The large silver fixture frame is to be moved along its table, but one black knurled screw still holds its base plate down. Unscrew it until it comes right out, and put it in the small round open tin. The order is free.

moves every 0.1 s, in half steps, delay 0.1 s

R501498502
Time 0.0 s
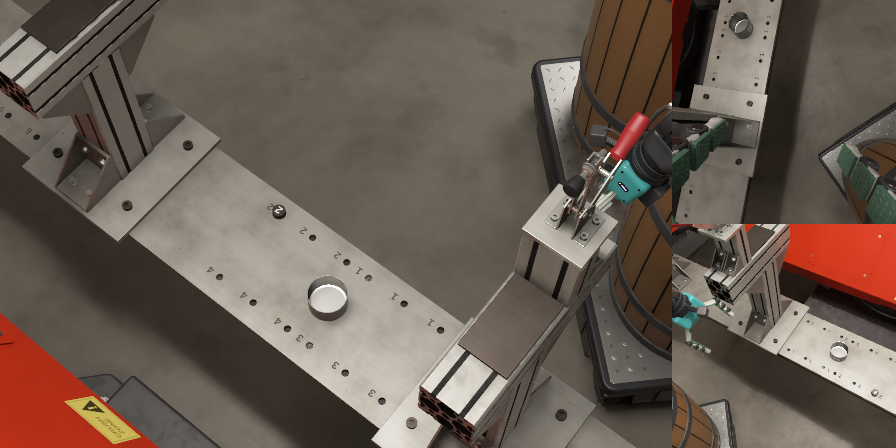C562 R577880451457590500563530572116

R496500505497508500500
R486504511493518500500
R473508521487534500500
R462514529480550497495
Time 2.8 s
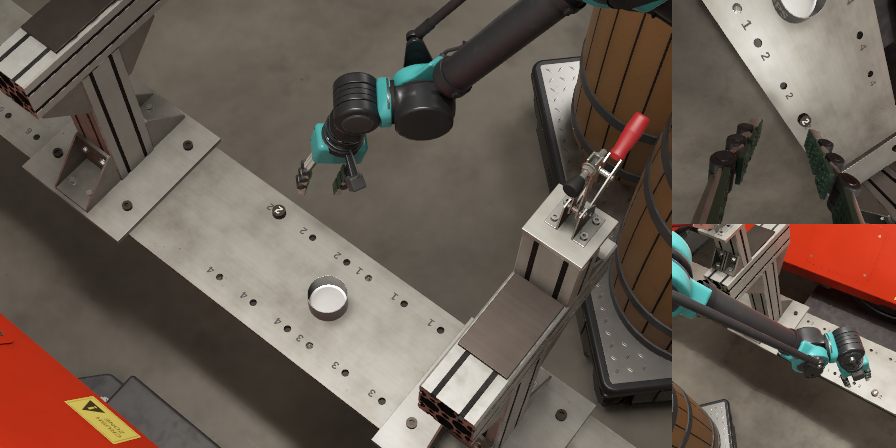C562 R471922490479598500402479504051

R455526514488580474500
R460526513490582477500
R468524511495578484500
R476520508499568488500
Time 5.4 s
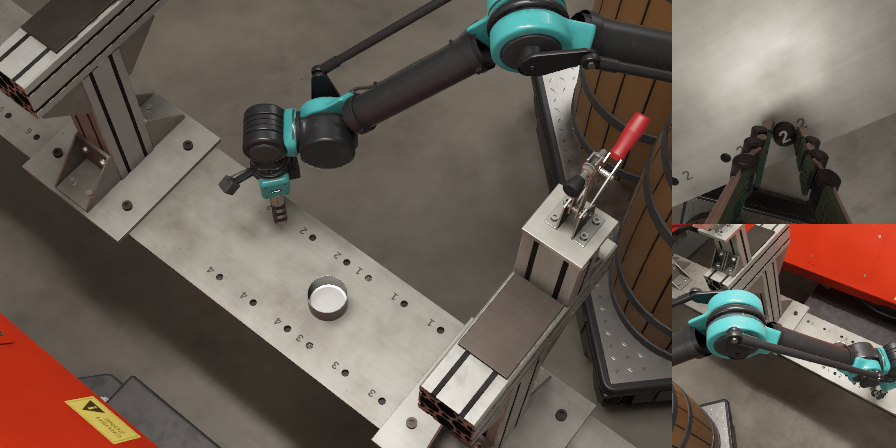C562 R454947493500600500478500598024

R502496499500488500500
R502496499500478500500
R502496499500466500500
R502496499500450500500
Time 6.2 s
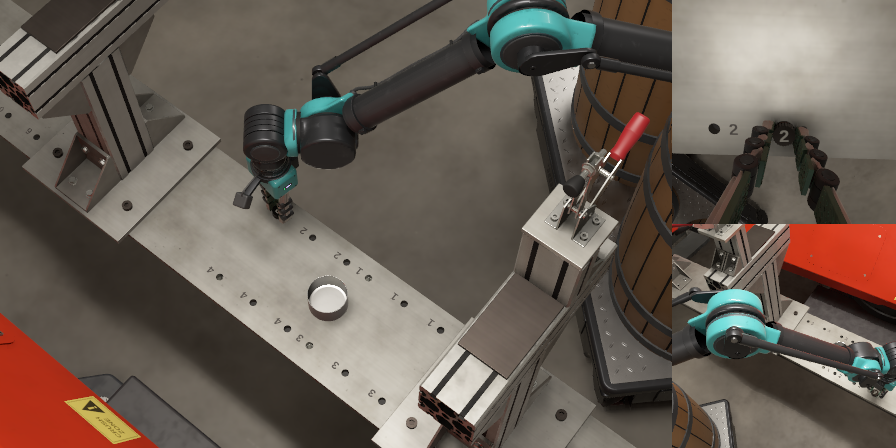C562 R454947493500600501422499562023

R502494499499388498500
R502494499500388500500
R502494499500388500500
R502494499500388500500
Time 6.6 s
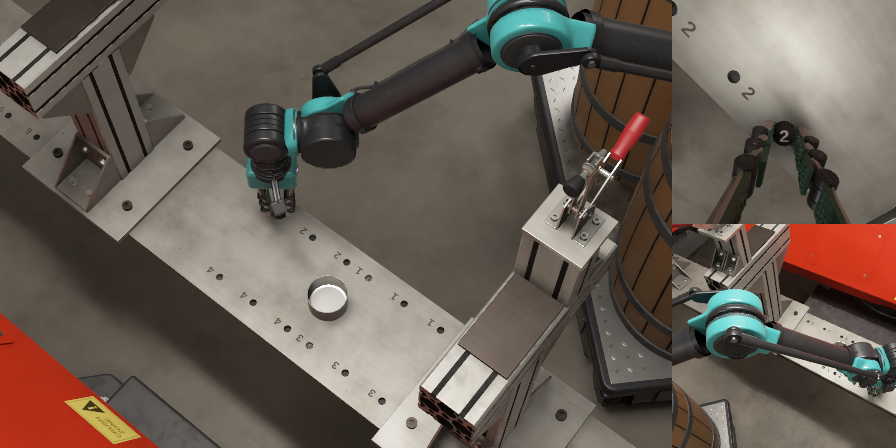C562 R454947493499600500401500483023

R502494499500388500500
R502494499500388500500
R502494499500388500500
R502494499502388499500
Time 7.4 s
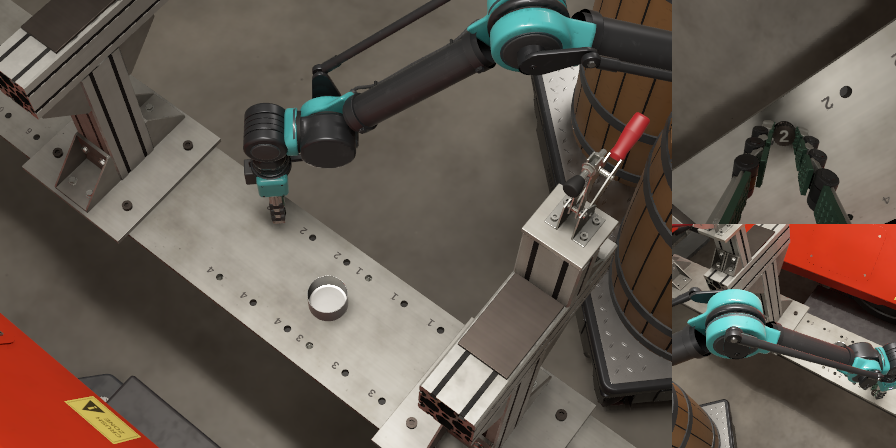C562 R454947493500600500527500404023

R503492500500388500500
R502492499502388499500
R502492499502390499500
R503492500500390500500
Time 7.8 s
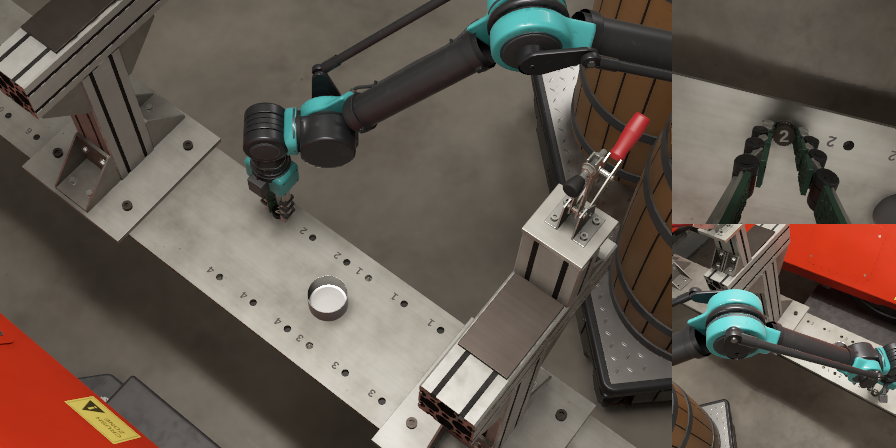C562 R454947493500600500590500456023

R503492500498388501500
R503492500500388500500
R503492500500390500500
R502492499500390500500
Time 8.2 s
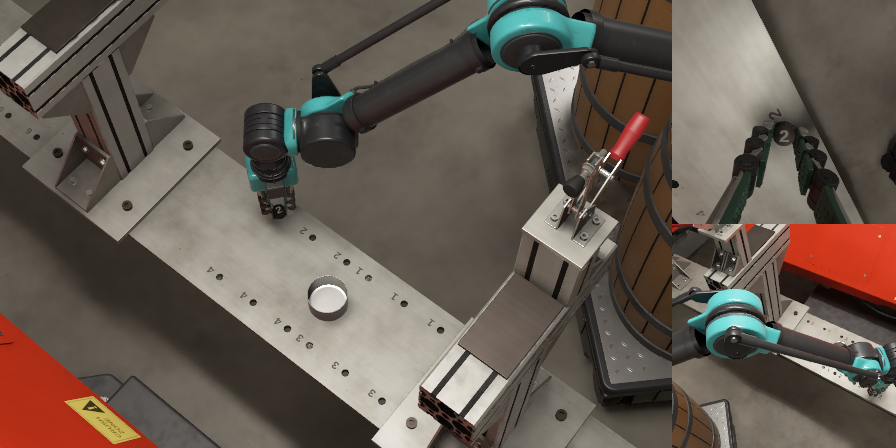C562 R454947493500600500593500538023

R502492499500390500500
R502492499500388500500
R502492499500398500500
R502492499500440500500
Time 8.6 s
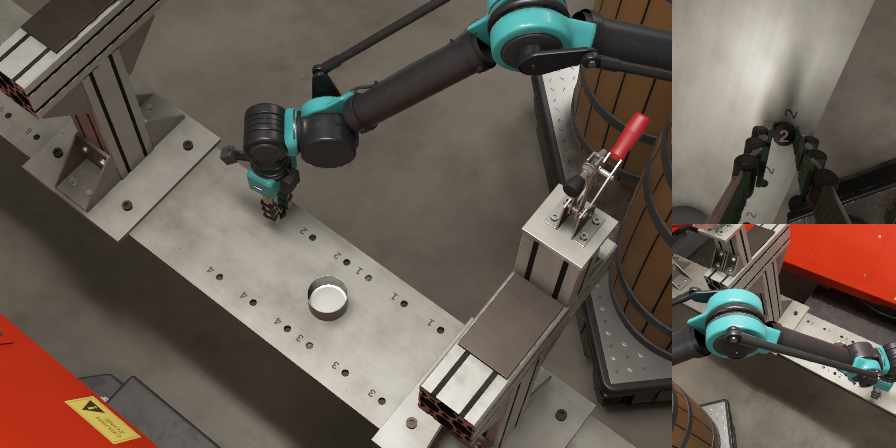C562 R454947493500600500535500594023

hold
hold
R502492499500500500513
R502492499500504500500
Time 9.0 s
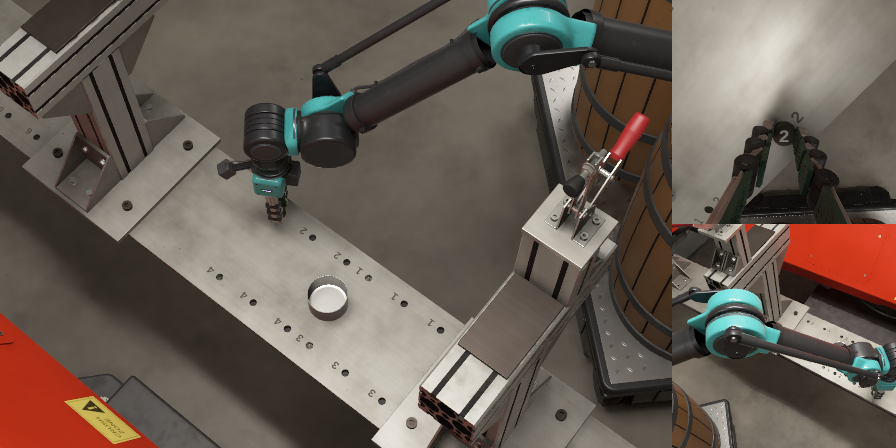C562 R454947493500600500519500598023

R502494499500510500500
R502496499500514500500
R501498502500522500500
R501500502500556500500
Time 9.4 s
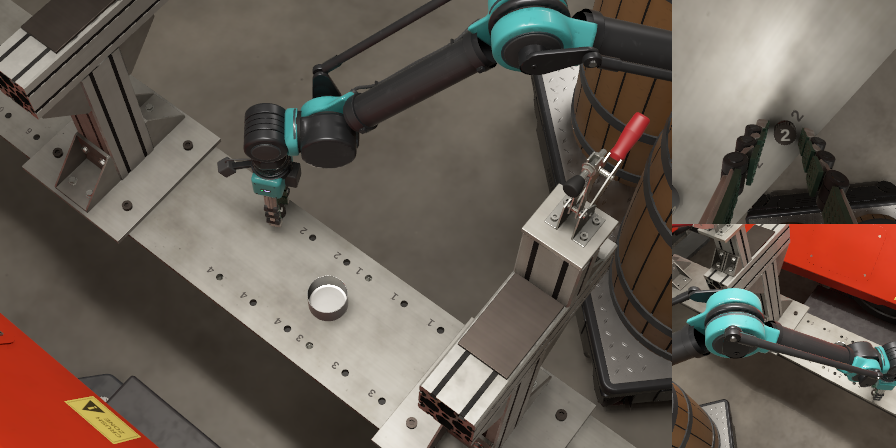C562 R454947492500600500530500596036

R501498502500590500500
R500498500500606500500
R500496500500610500500
R501496502500610500500
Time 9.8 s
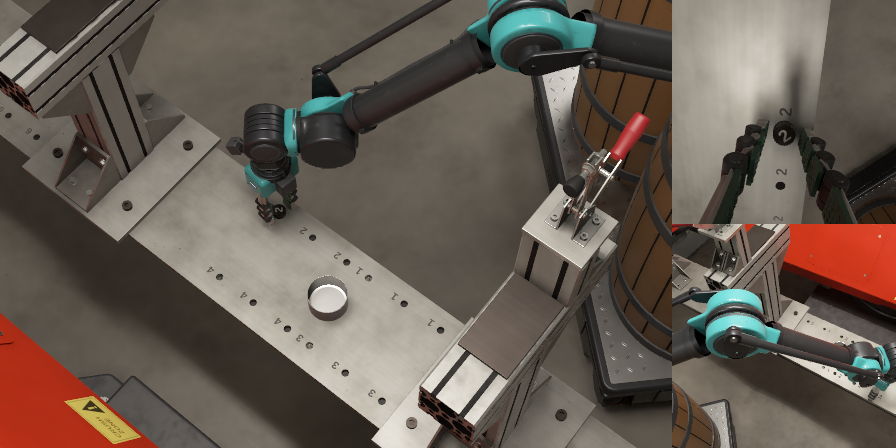C562 R454947492500600500587500549036

R501496502498610501500
R501498502498610501500
R503498500500610500500
R502496499500610500500
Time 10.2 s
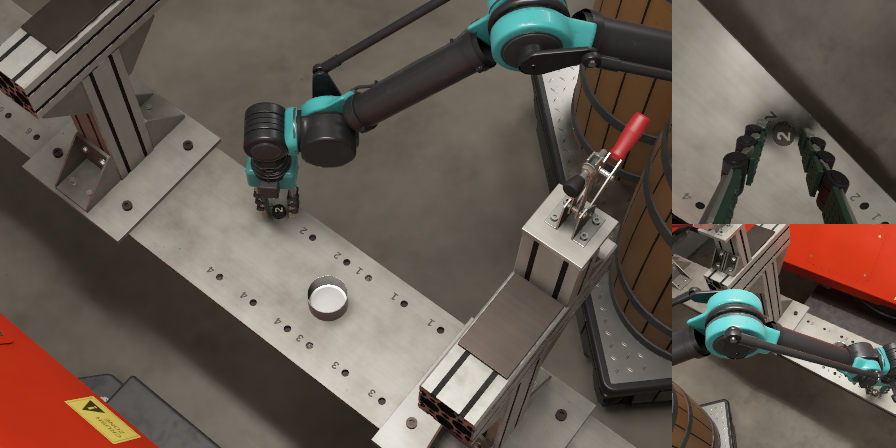C562 R454947493500600500595500468036

R500496500500610500500
R501496502500610500500
R501498502500610500500
R500498500500610500500
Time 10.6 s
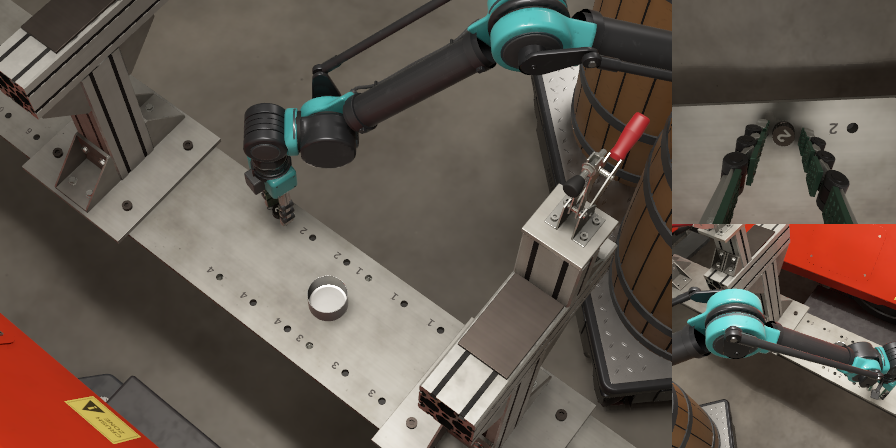C562 R454947493500600500540500408036

R500496500500610500500
R503496500498610501500
R503496500498610501500
R501498502500610500500
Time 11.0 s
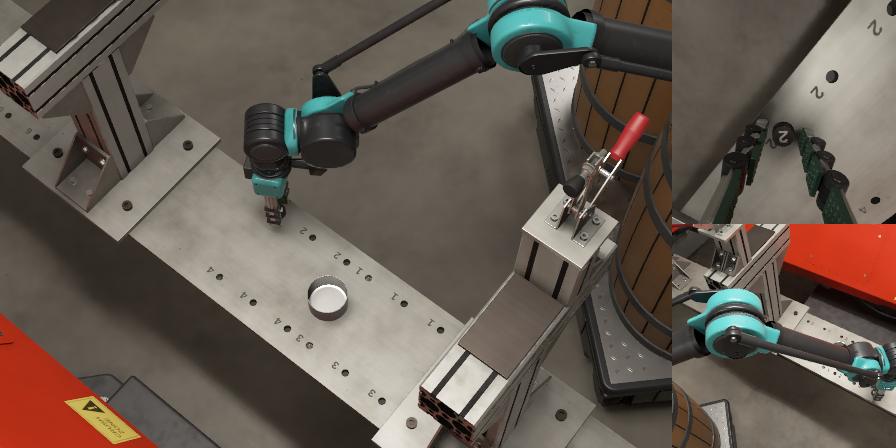C562 R454947493500600500458500409036

R500498500500610500500
R500496500500610500500
R501496502498610501500
R501498502498610501500
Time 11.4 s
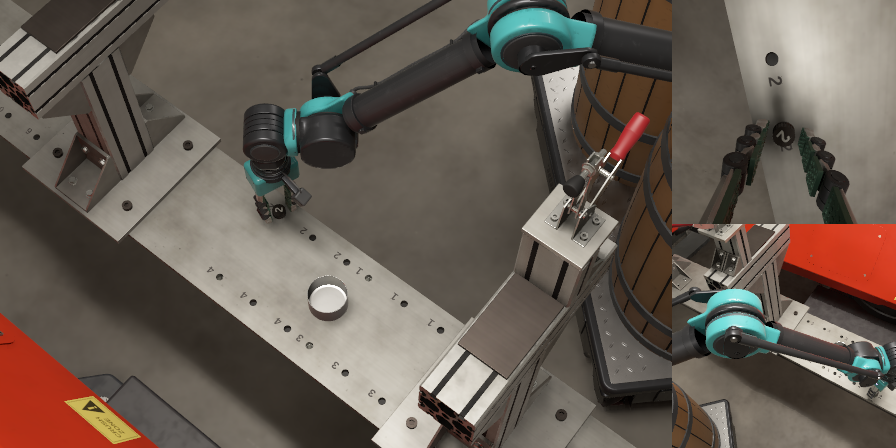C562 R454947493500600500405500470036

R503496500500610500500
R502496499500608500500
R500496500500608500500
R501498502498610501500
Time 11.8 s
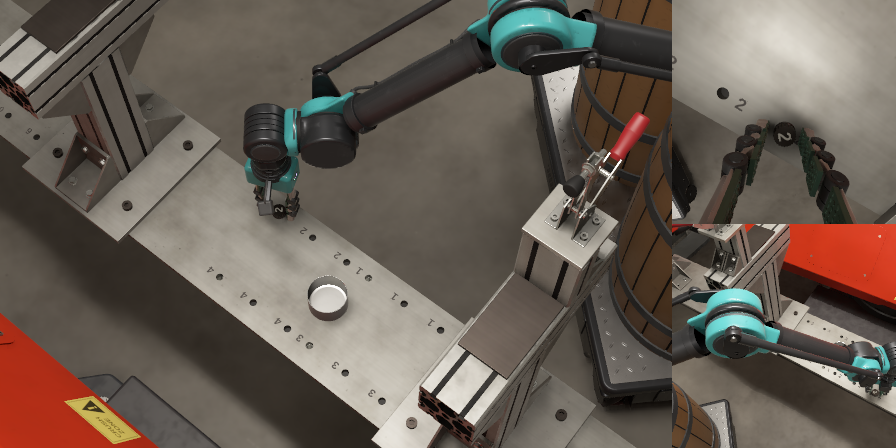C562 R454947492500600500414500550036

R501498502498602501464
R501496502500558500500
R502496499500512500500
R502498499500490500500
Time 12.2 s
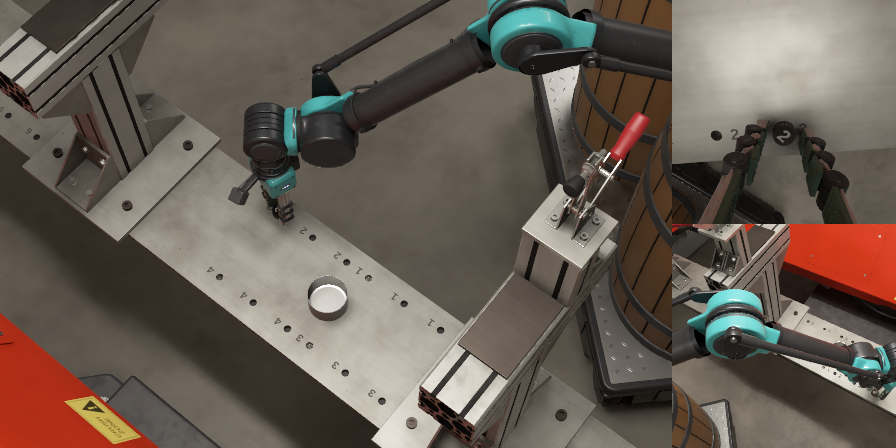C562 R454947493500600500445500583032

R500496500500478500500
R502496499500444500500
R502496499500410500500
R502496499500392500500
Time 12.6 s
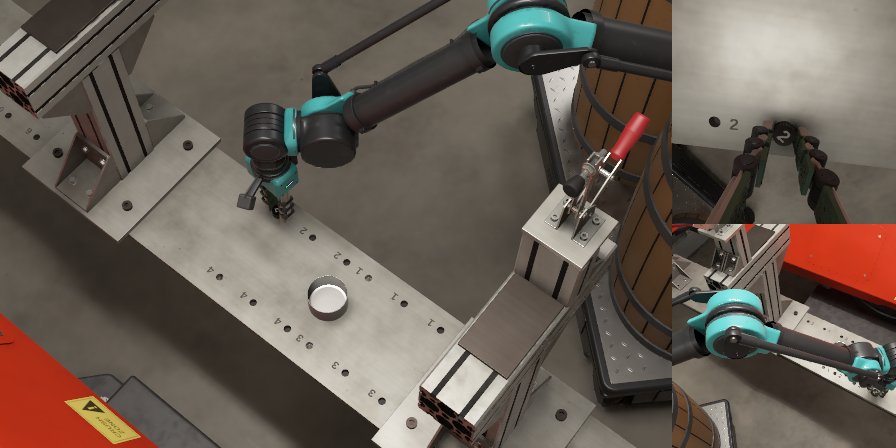C562 R454947493500600500416500555023

R502496499500388500500
R502496499500388500500
R502496499500390500500
R502496499500390500500
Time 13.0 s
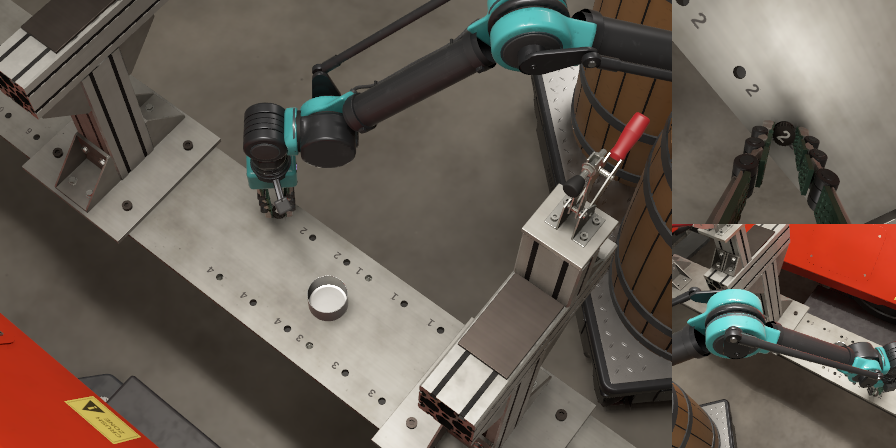C562 R454947493500600500403500475023

R502494499500388500500
R502494499500388500500
R502494499500388500500
R502494499500388500500
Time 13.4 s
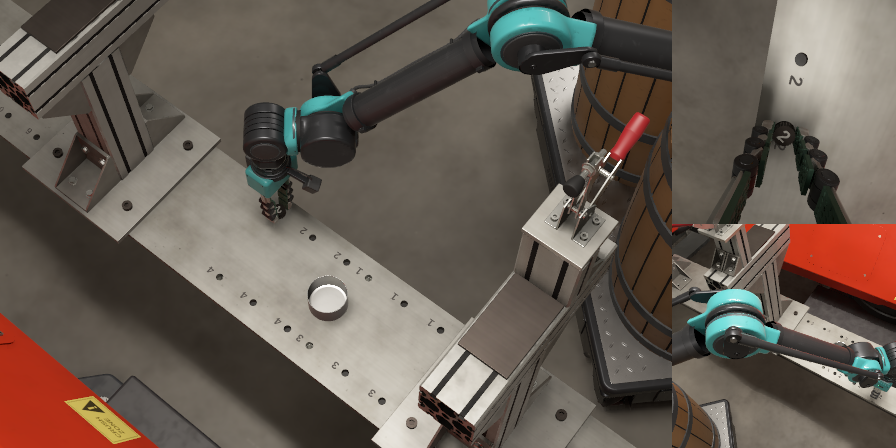C562 R454947493500600500454500411023

R502494499500390500500
R502494499500390500500
R502494499500388500500
R503494500500388500500
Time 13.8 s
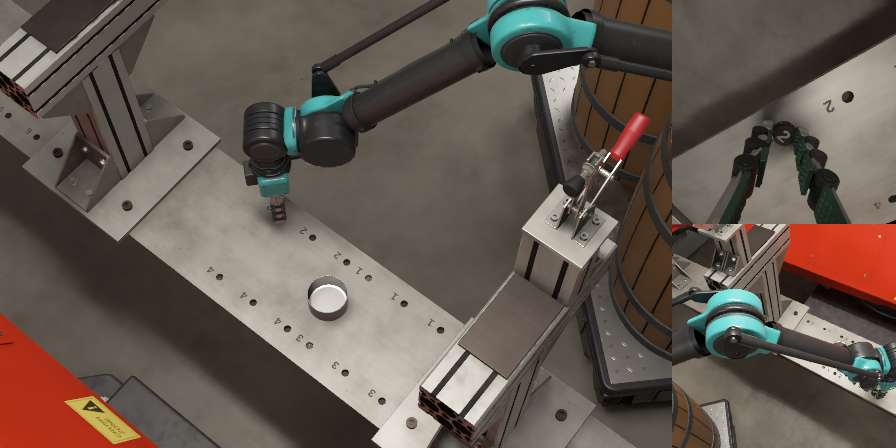C562 R454946493500600500535500406023

R503494500500388500500
R503494500500388500500
R503492500500390500500
R503492500501390502500
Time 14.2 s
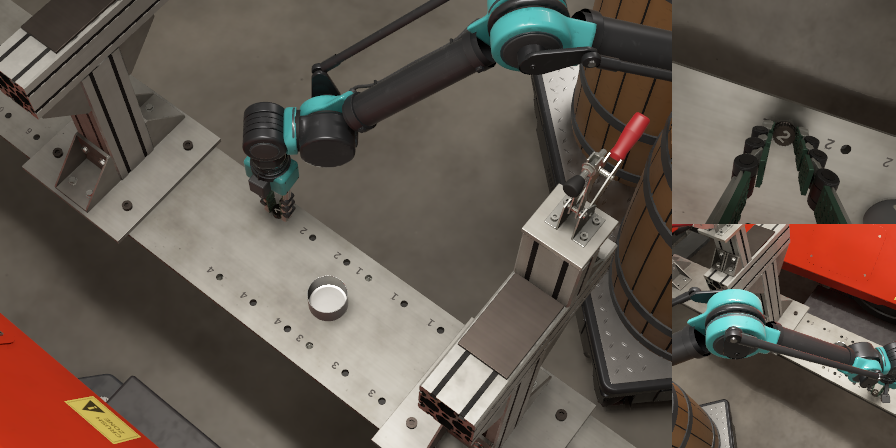C562 R454946493500600500593500464023

R503492500501388502500
R502492499500388500500
R502492499500388500500
R503492500500390500500
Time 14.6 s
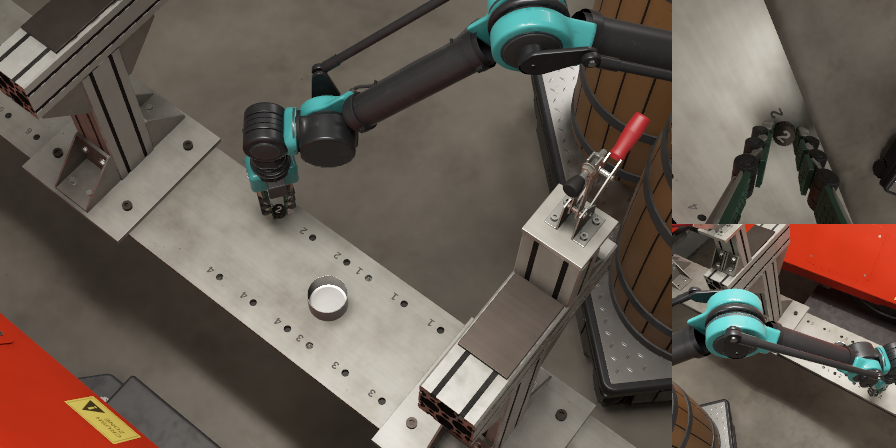C562 R454946493500600500589500545023

R502492499500390500500
R502492499500390500500
R502492499500396500500
R502492499500436500500
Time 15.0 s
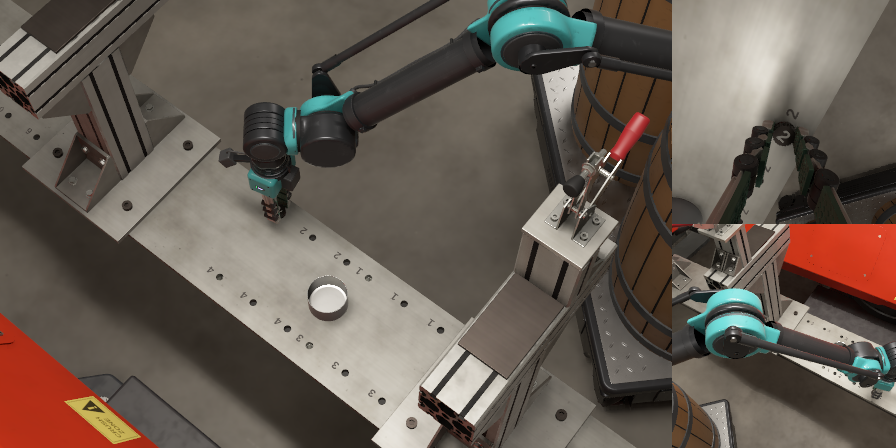C562 R454946493500600500528500596023

R502492499500478500500
hold
hold
R502494499500506500512
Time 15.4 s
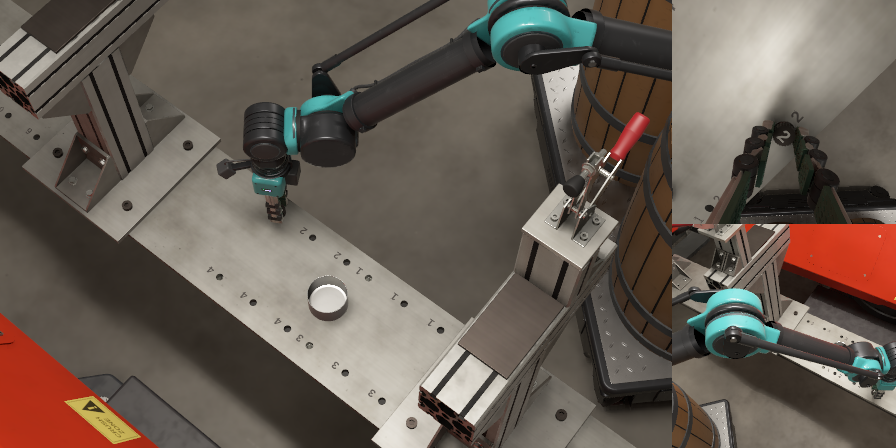C562 R454946493500600500519500598023

R502494499500512500500
R502496499500514500500
R502496499500520500500
R501498502500556500500
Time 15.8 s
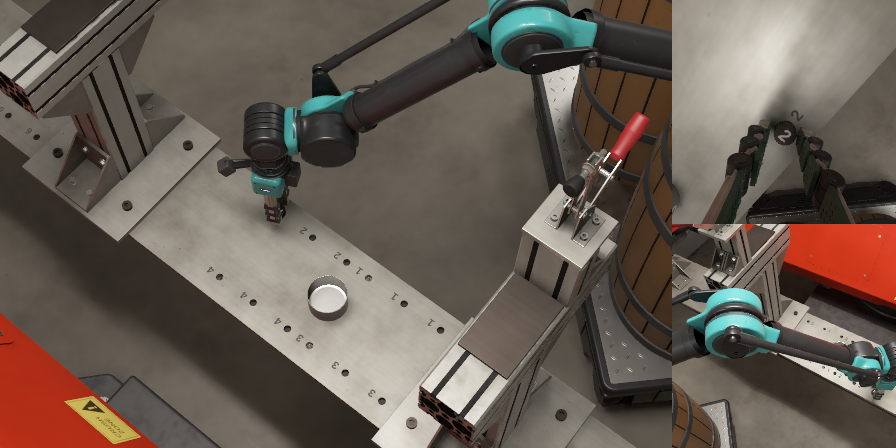C562 R454946492500600500529500596036

R501498502500592500500
R501498502500606500500
R501498502500610500500
R501498502500610500500
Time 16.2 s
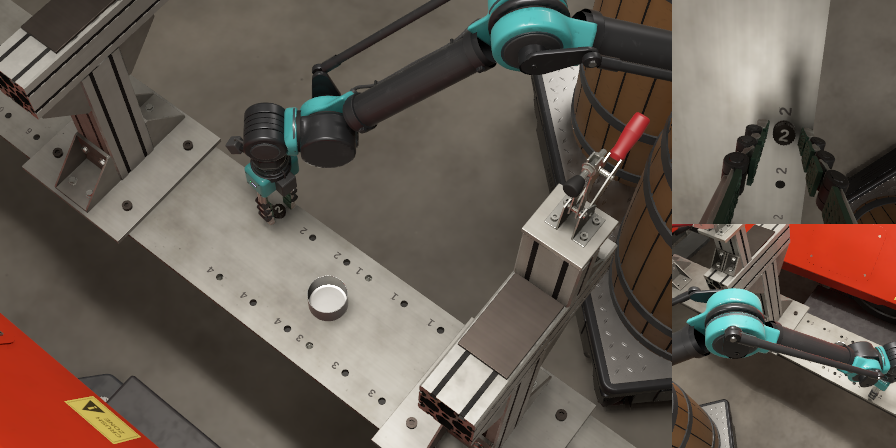C562 R454946492500600500587500549036

R500496500500610500500
R500496500500610500500
R502496499500610500500
R503498500500610500500
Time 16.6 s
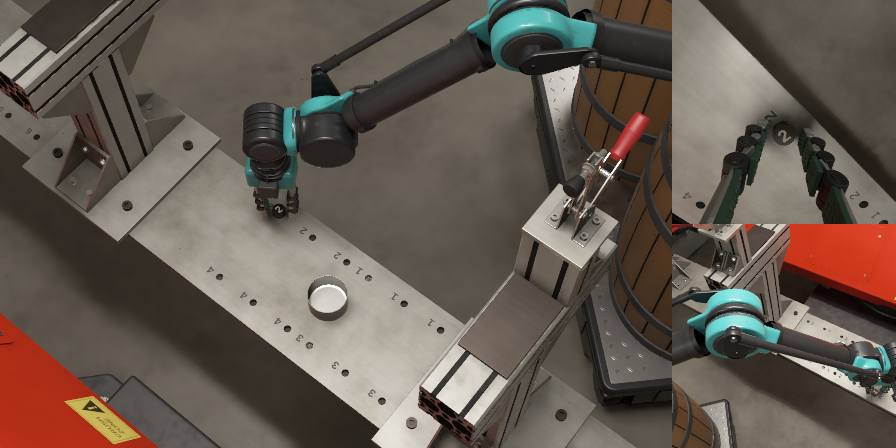C562 R454946492500600500595500468036

R501498502500610500500
R501496502500610500500
R500496500500610500500
R500496500500610500500
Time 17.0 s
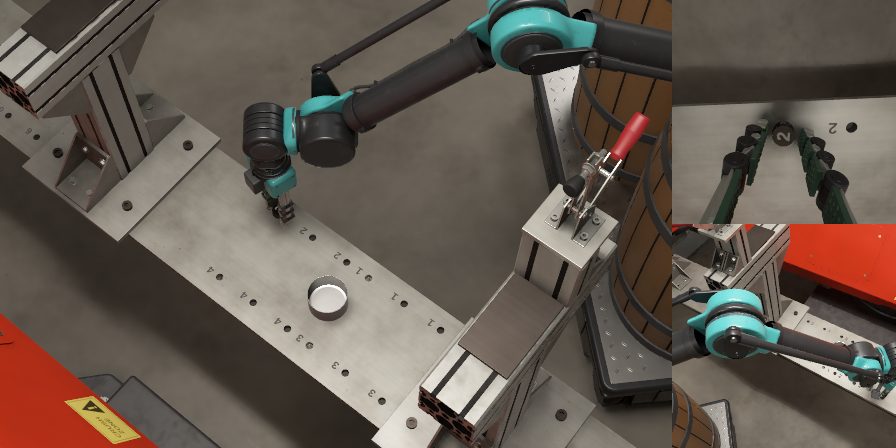C562 R454946492500600500540500408036

R501498502500610500500
R503498500501610502500
R503496500501610502500
R500496500498610501500
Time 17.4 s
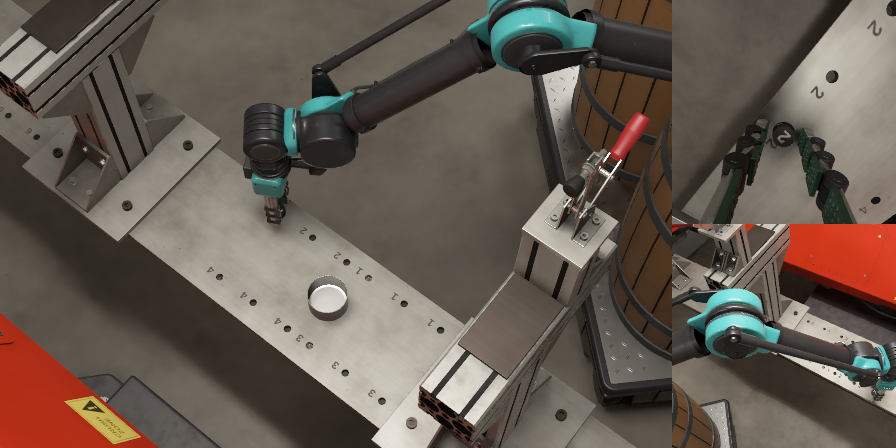C562 R454946492500600501459500409036

R501496502498610501500
R501498502500610500500
R500498500500610500500
R500496500498610501500
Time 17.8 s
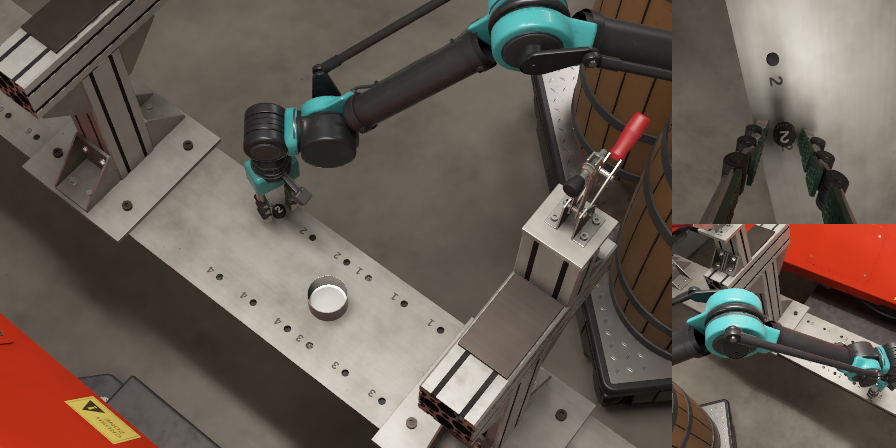C562 R454946493500600500405500470036

R503496500498608501500
R503496500500608500500
R500498500500610500500
R500498500500610500500
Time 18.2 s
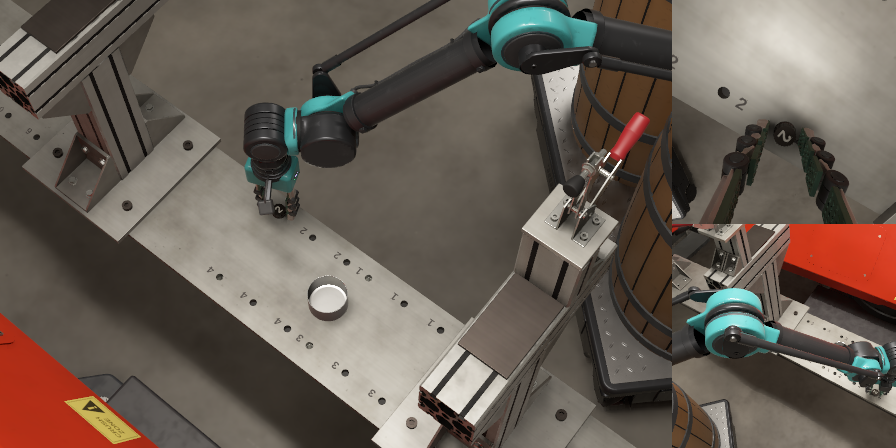C562 R454946492500600500414500550036

R501496502500602500464
R501496502498558501500
R501496502498512501500
R502498499500490500500
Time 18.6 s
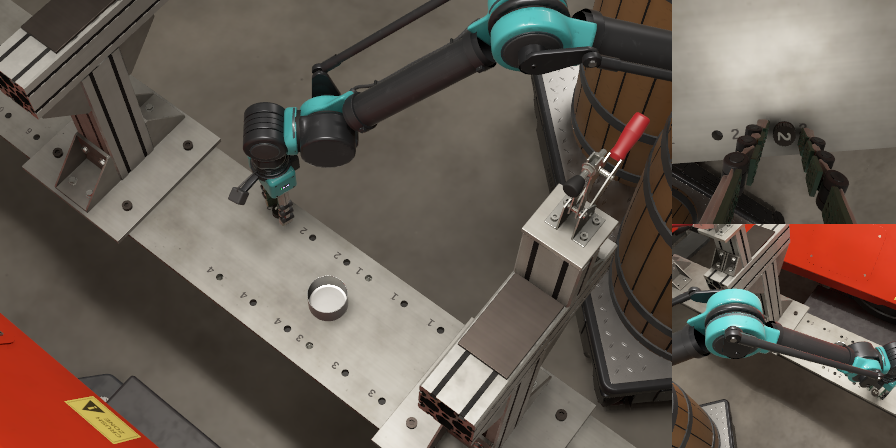C562 R454946493500600500445500583036

R502498499500478500500
R500496500500444500500
R503496500500410500500
R503494500500394500500
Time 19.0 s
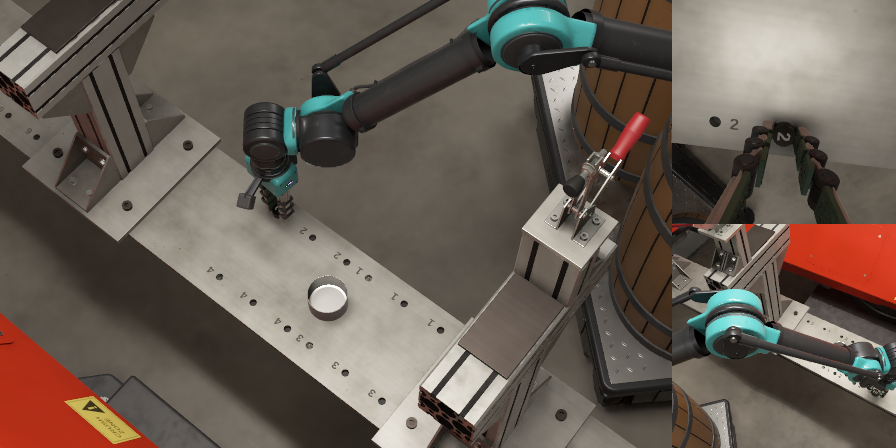C562 R454946493500600500416500554023

R503494500500390500500
R503494500500390500500
R502494499500390500500
R502494499500390500500
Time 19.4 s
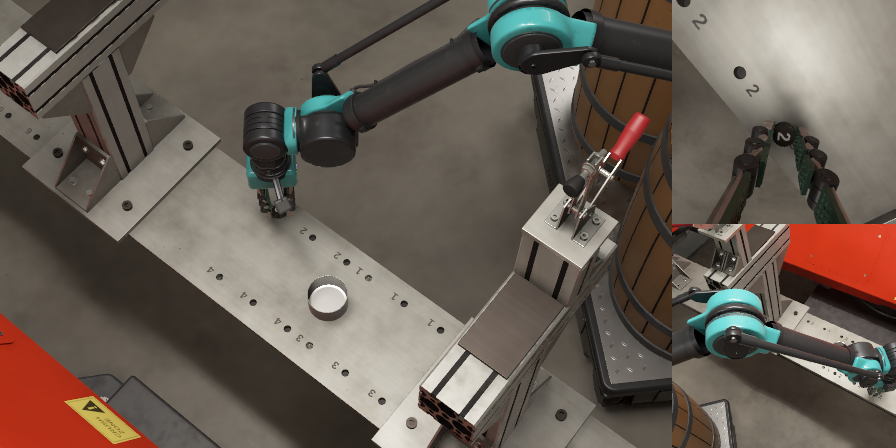C562 R454946493500600500403500474023

R502494499500390500500
R502494499500390500500
R502494499500390500500
R502494499500390500500
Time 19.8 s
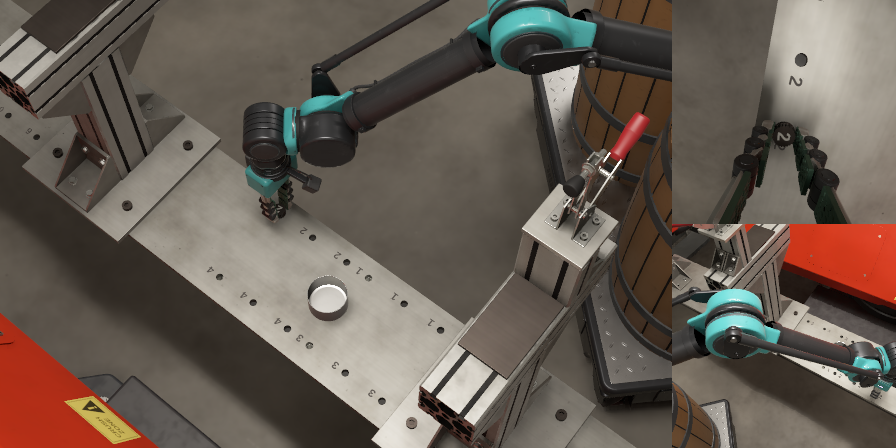C562 R454946493500600500454500411023

R502494499500390500500
R502492499500390500500
R502492499500388500500
R502492499500388500500
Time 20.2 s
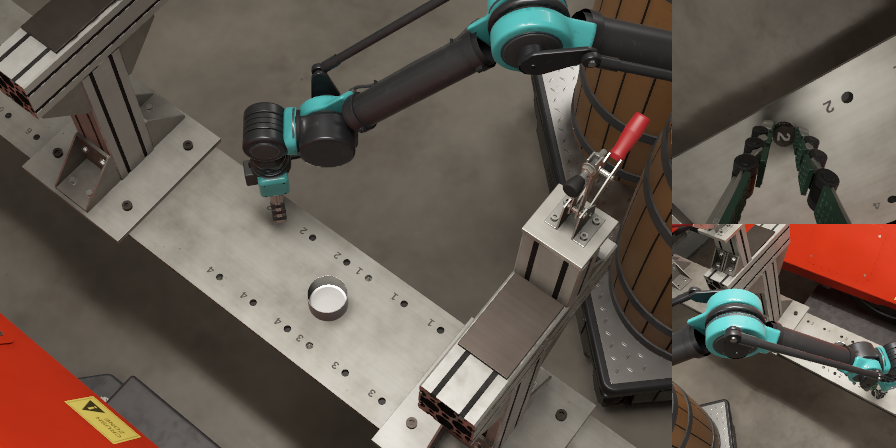C562 R454946493500600500536500407023

R502492499500390500500
R502492499500390500500
R502492499500390500500
R502492499500390500500
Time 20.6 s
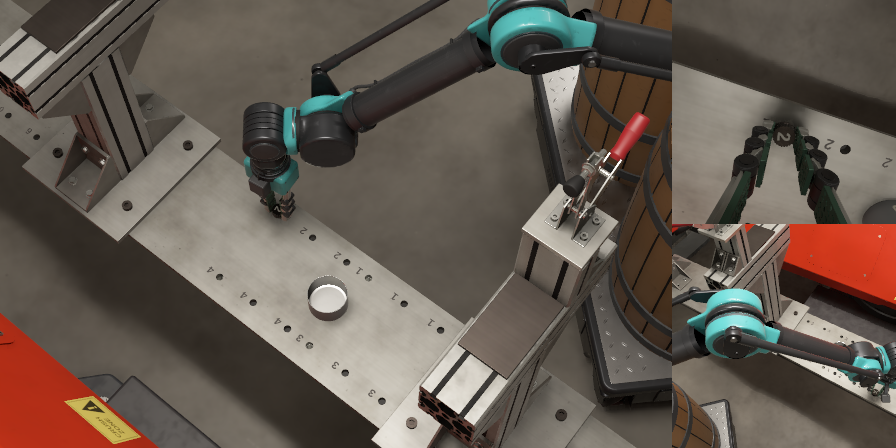C562 R454946493500600500593500464023

R502492499500390500500
R502492499500390500500
R502492499500390500500
R502490499500390500500
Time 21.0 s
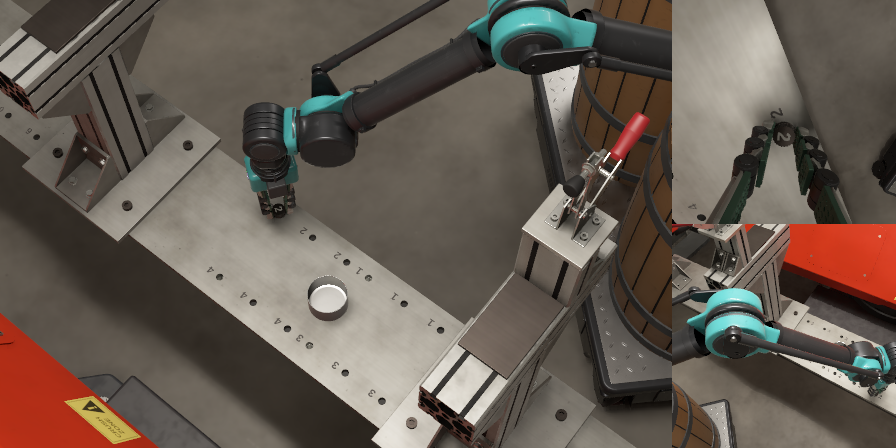C562 R454946493500600500589500545023

R502490499500390500500
R502490499500390500500
R502490499500398500500
R502490499500436500500
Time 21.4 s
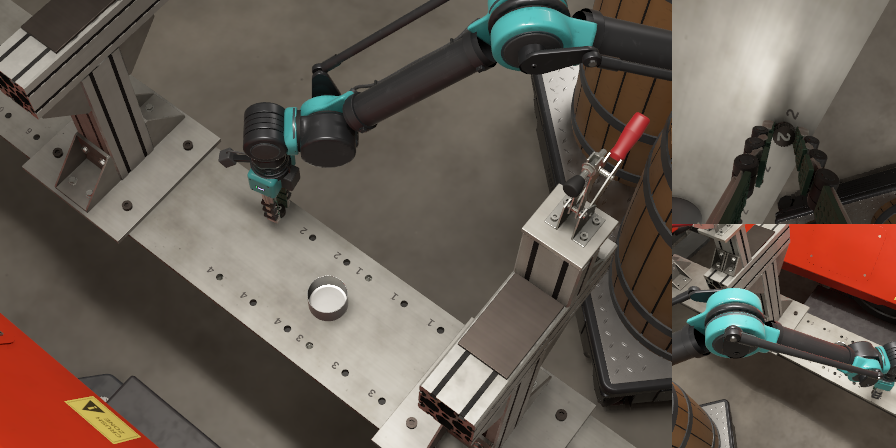C562 R454946493500600500528500596023

hold
R503490500500496500500
hold
hold
